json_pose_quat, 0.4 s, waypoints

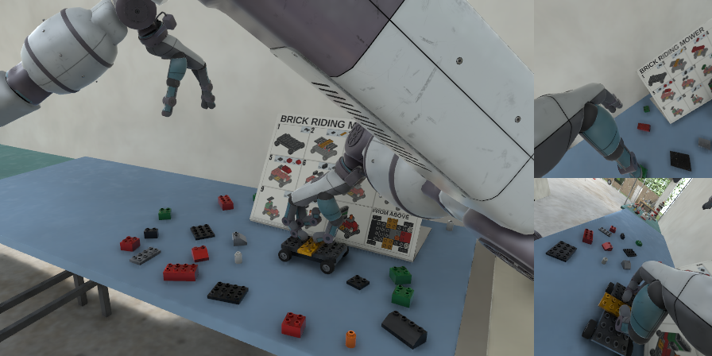R 590 -100 38, 0 0 -100, -4 100 0, 2, tips 24 42 131, 27 74 135, 9 55 81. L 599 245 305, 0 0 -100, -100 0 0, 119, tips 21 14 152, 30 -130 154, 6 -130 154. Base. Camera -119 -468 447, 79 53 -31, 56 -83 -1
{"right": {"position": [0.590, -0.100, 0.038], "rotation": [0.000, 0.021, -1.000, 0.002], "gripper": 0.002, "thumb": [0.024, 0.042, 0.131], "index": [0.027, 0.074, 0.135], "middle": [0.009, 0.055, 0.081]}, "left": {"position": [0.599, 0.245, 0.305], "rotation": [0.000, 0.707, -0.707, 0.000], "gripper": 0.119, "thumb": [0.021, 0.014, 0.152], "index": [0.030, -0.130, 0.154], "middle": [0.006, -0.130, 0.154]}, "base": [0.000, 0.000, 0.000]}

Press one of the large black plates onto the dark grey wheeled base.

{"right": {"position": [0.590, -0.100, 0.046], "rotation": [0.001, 0.022, -1.000, 0.001], "gripper": 0.008, "thumb": [0.024, 0.038, 0.133], "index": [0.026, 0.078, 0.135], "middle": [0.009, 0.055, 0.092]}, "left": {"thumb": [0.021, 0.013, 0.152]}}
